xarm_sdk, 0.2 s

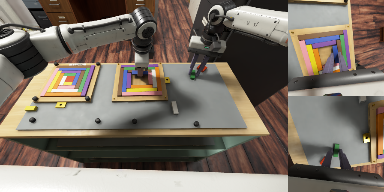R 593 -232 31, 0 0 -100, 28 96 0, 26. L 572 33 51, 28 7 -96, 96 4 28, 18. Base. Head 2 55. Camera 142 2 461, 58 2 -82, 3 -100 0
right.set_servo_cartesian([593.3, -231.8, 31.2, 179.8, -0.2, 163.7])
right.set_gripper_position(172)
left.set_servo_cartesian([571.8, 33.0, 50.6, 163.5, -3.4, 93.3])
left.set_gripper_position(119)
base.move(0.0, 0.0, 0.0)
head.move(1.7, 54.9)

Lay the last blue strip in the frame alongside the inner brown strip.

right.set_servo_cartesian([593.5, -231.6, 30.5, 179.8, -0.1, 163.8])
left.set_servo_cartesian([572.8, 33.6, 42.6, 163.6, -0.4, 93.3])
left.set_gripper_position(0)
base.move(-0.1, 0.1, 0.0)
